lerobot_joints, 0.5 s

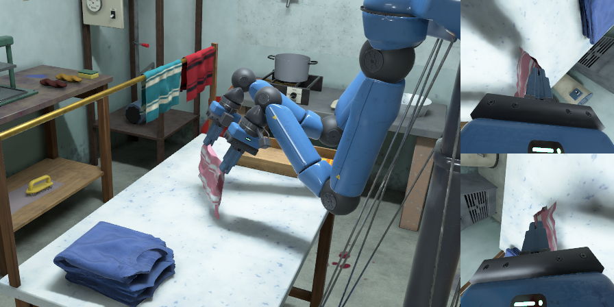R joints -18 22 101 10 -97 -107, 596 -10 158, 36 29 -88, -69 -55 -47, 2. L joints -23 4 127 -28 -113 -42, 469 151 162, 40 29 -87, 67 55 49, 2. Torso joints 670. Base. Camera -29 1349 759, 35 -85 -39, -92 -39 5
{"right_j1.pos": -18.0, "right_j2.pos": 22.2, "right_j3.pos": 101.1, "right_j4.pos": 9.5, "right_j5.pos": -96.9, "right_j6.pos": -107.1, "right_grip.pos": 2, "left_j1.pos": -23.5, "left_j2.pos": 4.1, "left_j3.pos": 127.0, "left_j4.pos": -27.5, "left_j5.pos": -112.5, "left_j6.pos": -42.5, "left_grip.pos": 2, "t1.pos": 670.4, "forward.pos": 0.0, "left.pos": 0.0, "turn_left.pos": 0.0}

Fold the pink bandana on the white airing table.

{"right_j1.pos": -16.0, "right_j2.pos": 14.9, "right_j3.pos": 106.6, "right_j4.pos": 10.4, "right_j5.pos": -95.4, "right_j6.pos": -109.1, "right_grip.pos": 5, "left_j1.pos": -29.6, "left_j2.pos": 0.1, "left_j3.pos": 126.4, "left_j4.pos": -28.1, "left_j5.pos": -112.4, "left_j6.pos": -36.4, "left_grip.pos": 0, "t1.pos": 670.5, "forward.pos": -0.1, "left.pos": -0.2, "turn_left.pos": 0.0}
